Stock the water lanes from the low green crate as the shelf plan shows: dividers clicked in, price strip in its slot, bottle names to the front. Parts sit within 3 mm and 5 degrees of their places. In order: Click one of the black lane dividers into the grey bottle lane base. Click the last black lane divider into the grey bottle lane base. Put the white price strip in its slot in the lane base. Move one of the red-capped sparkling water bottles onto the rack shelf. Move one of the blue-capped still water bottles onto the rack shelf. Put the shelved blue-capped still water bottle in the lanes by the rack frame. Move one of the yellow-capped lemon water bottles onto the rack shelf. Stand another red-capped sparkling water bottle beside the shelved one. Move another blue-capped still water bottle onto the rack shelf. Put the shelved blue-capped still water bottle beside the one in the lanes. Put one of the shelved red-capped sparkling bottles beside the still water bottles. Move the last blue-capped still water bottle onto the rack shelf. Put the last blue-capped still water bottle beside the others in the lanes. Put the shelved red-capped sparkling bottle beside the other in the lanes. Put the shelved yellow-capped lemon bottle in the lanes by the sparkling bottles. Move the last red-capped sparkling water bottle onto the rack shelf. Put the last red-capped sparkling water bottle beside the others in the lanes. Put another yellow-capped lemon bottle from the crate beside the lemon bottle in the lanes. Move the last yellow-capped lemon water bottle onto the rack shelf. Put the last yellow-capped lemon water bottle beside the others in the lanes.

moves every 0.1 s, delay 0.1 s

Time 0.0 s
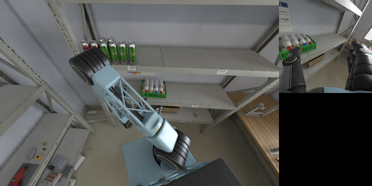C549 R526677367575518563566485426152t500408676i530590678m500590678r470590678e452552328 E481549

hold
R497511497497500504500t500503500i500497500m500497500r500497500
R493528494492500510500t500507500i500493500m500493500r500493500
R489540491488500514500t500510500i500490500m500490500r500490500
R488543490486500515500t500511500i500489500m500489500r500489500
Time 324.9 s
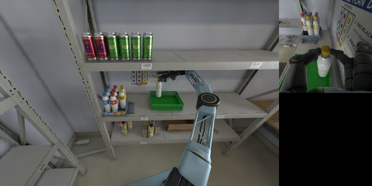C534 R555611482408540505504498600022t500476675i530605672m500522677r470602674e611602365 E485534

R487472490500506506500e522491479
R481477486500501506500e514495486
R474484483500495506500e505499495
R467490481500491505500e498504503
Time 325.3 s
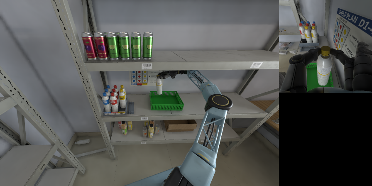C534 R549600478406532511511499599022t500476675i530607671m500522677r470602674e619598357 E485534

R463493479500488505500e493507508
R461498477500486505500e489509513
R458502476500483504500e483511518
R458507476499482503500
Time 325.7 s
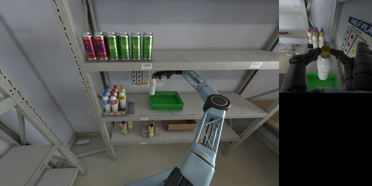C534 R537598471403526499499499600022t500476675i530607671m500522677r470602674e617601359 E485534

R459510477499483503500
R462515479499485503500
R466517481499486503500
R471521484499488503500
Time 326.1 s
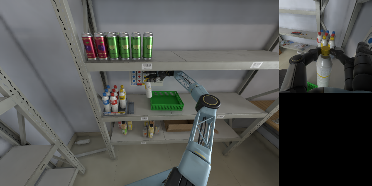C534 R518602460406521474473499596022t500476675i530607671m500522677r470602674e610606367 E485534

R477523487499490502500
R484523490500493501500e491520510
R488523493500495501500e494518507
R493521495500497500500
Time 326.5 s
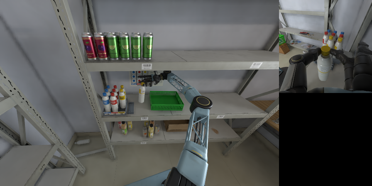C534 R508612454410518460459499591022t500476675i530607671m500522677r470602674e605613372 E485534

R496519497500498500500
R498515498500499500500
R499514499
R500510499
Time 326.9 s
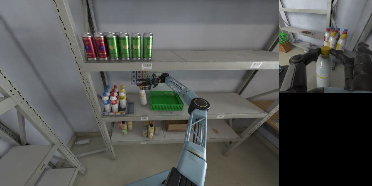C534 R506620453411517457456499590022t500476675i530607671m500522677r470602674e604618373 E485534

R501506499
R501503500
R500504500t500521491i500501499m500466484r500504497
Rt500507497i500501500m500488496r500502499
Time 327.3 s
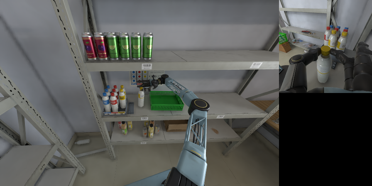C534 R506623453411517457456499590022t500476675i530607671m500522677r470602674e604619373 E485534

Rt500499500m500500501r500501500
Ri500501499m500501500
hold
Rt500500499i500499501m500500499r500499500
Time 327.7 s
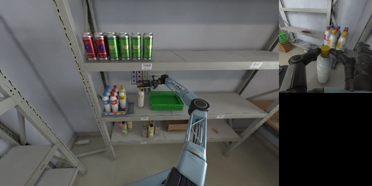C534 R506623453411517457456499590026t500474675i530606671m500524678r470602674e604619373 E485534

Rt500497500i500502499m500503500r500504498
Rt500492500i500508494m500507500r500510493
Rt500491501i500512491m500508500r500515490
Rt500491501m500505500r500512491
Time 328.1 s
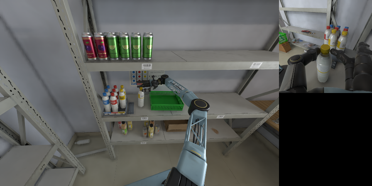C534 R506624453411517457457499590032t500471675i530608670m500527678r470606672e604620373 E485534

Ri500509493r500512491
Rt500499501r500509492
Rt500501500i500505496r500507494
Rt500502500r500503497
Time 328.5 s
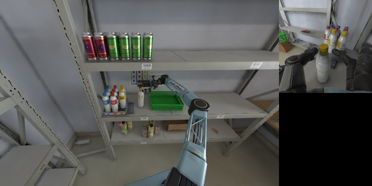C534 R506624453411517457457499590045t500464676i530616665m500532678r470621660e604620373 E485534

Ri500505496r500505496
Ri500505496
Ri500505495
R500500499500501500500r500501499
